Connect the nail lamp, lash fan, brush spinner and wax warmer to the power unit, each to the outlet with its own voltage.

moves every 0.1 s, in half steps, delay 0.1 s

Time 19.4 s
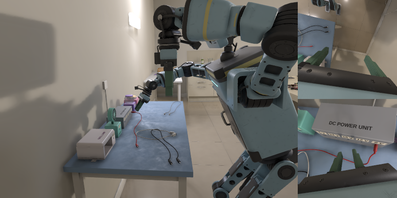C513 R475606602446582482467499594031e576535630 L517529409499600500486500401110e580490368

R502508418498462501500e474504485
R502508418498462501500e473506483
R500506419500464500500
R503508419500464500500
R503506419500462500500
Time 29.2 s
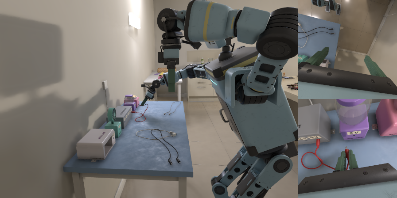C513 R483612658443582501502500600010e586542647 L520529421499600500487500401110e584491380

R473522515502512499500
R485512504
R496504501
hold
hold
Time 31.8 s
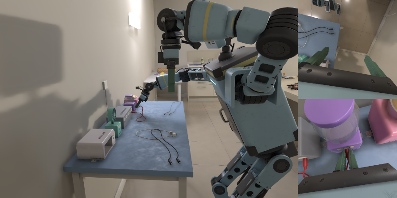C513 R471617664444582508513499599010e572546639 L520529421499600500487500401110e584491380

R500500500500500500500 L500500500500500500460
R500500500 L500500500500500500460
R507490499 L500500500500500500460
R518476500 L500500500500500500470
R531458497
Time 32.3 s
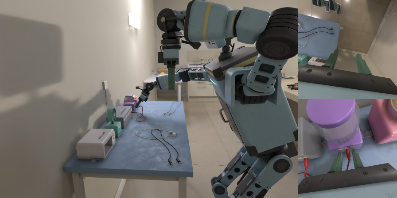C513 R471616664443582508513500599028e573546640 L520529421499600500487500401046e584490380

R537448495e546462527
R533454496e541466521
R523470496
R512486498
hold
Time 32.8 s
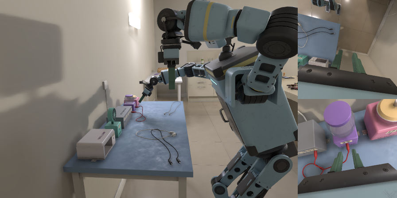C513 R479605663443582508513500599028e583538646 L520529421499600500487500401030e584490380

hold
hold
hold
L500502497501498502500
L499506496503496500500
L498510491504494502500
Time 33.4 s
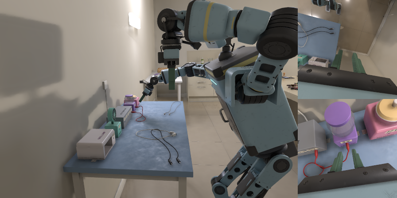C513 R480604663443582508513500599028e584538646 L520529421499600501488501401030e584491380

L495514488507490502500e511512488
L497520487510488502500e515514487
L496524485511484504500e516518484
L494528484511482504500e515526480
L494532484514482504500e516530479
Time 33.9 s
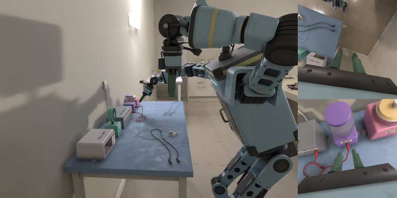C513 R480604663443582508513500599028e584538646 L519535417496600509500509400030e587494377

L493538485517480504500e516534476
L491542489518478503500e516538476
L489548493520478502500e514542476
L490552498523478502500e512550474
L488554505525478502500e512554474
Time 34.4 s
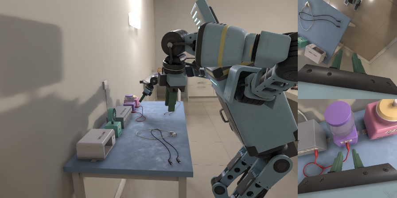C513 R480604663443582508513500599028e584538646 L516546414490596524518526405030e591504370

L489558512526480499500
L488560520526480499500
L487560531527482498500e496562483
L489560540527486495500e488564486
L490560547526492494500e481566490
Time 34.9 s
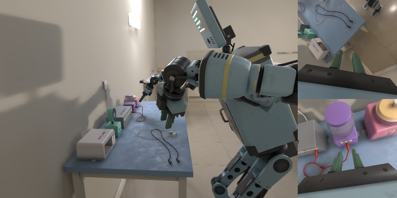C513 R480604663443582508513500599028e584538646 L513563420485588546535548420030e592520364

L492560556523498494500e474570493
L496560564522506495500e463572497
L501560570519514495500
L505558574513524494500e448568509
L512560576509534495500e436566520
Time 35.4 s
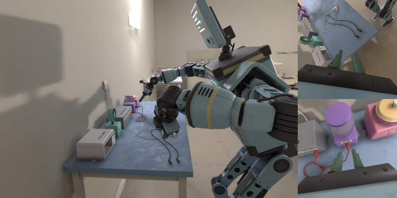C513 R480604663443582508513500599028e584538646 L512579437493577563534561429030e584539363

L514554579506542498500e431560526
L521552579502550499500e423550536
L523548575497556503500e418540542
L524544569495558504500e419530547
L527540564494558505500e421522552
